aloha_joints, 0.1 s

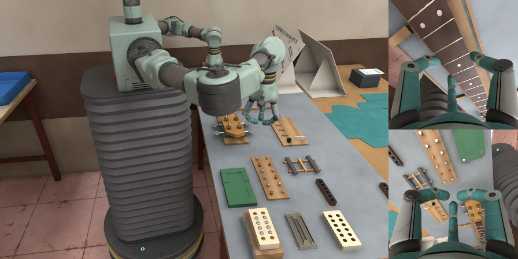R joints 110 73 -104 122 -119 112 71, 379 -373 189, 0 -1 -100, -50 87 -1, 16, tips 0 -17 133, 14 8 133, -14 8 133. L joints 67 60 -76 115 -137 106 13, 431 308 52, 2 -1 -100, 99 -13 2, 58, tips 0 44 147, 27 -20 145, -26 -20 145. Torso joints 371. Base. Camera -21 -1134 709, 19 82 -55, 97 -24 -2
[1.170, 1.047, -1.327, 2.010, -2.395, 1.858, 0.219, 0.41, 0.000, 0.044, 0.147, 0.027, -0.020, 0.145, -0.026, -0.020, 0.145, 1.928, 1.277, -1.815, 2.126, -2.080, 1.962, 1.246, 0.11, 0.000, -0.017, 0.133, 0.014, 0.008, 0.133, -0.014, 0.008, 0.133, 0.371, 0.000, 0.000, 0.000]

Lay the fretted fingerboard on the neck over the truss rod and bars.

[1.167, 1.047, -1.327, 2.010, -2.396, 1.856, 0.220, 0.38, 0.000, 0.043, 0.147, 0.026, -0.020, 0.145, -0.026, -0.019, 0.145, 1.929, 1.277, -1.815, 2.126, -2.080, 1.962, 1.246, 0.12, 0.000, -0.017, 0.133, 0.014, 0.008, 0.133, -0.014, 0.008, 0.133, 0.371, 0.000, 0.000, 0.000]
